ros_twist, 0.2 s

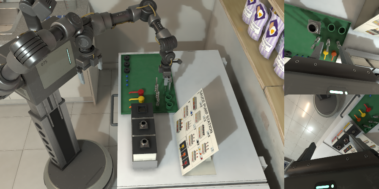R 313 48 543, 0 0 -100, 0 100 0, 110. L 454 514 208, 0 0 -100, 62 -78 0, 53. Base. Camera 1050 -587 1434, -39 55 -74, 82 58 0

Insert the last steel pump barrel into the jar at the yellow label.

right_twist: {linear: {x: 0.000, y: 0.000, z: 0.000}, angular: {x: 0.00, y: 0.00, z: 0.00}}
right_gripper: {position: 0.110}
left_twist: {linear: {x: -0.047, y: 0.214, z: -0.025}, angular: {x: 0.00, y: 0.00, z: 0.00}}
left_gripper: {position: 0.053}
cmd_vel: {linear: {x: 0.000, y: 0.000}, angular: {z: 0.00}}
